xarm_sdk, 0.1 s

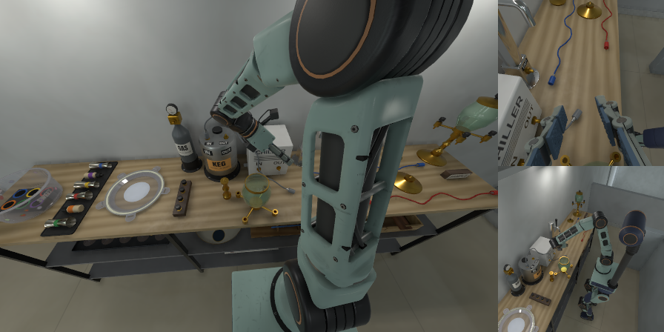R 431 -37 256, 5 -68 -73, -93 -30 22, 45. Base. Head -5 47. Camera -1 128 685, 68 -6 -73, -9 -100 0
arm.set_servo_cartesian([431.2, -36.9, 256.0, 163.2, -40.1, -61.0])
arm.set_gripper_position(278)
base.move(0.0, 0.0, 0.0)
head.move(-4.9, 47.0)

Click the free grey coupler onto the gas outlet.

arm.set_servo_cartesian([434.6, -55.3, 240.0, 169.3, -38.7, -72.4])
arm.set_gripper_position(274)
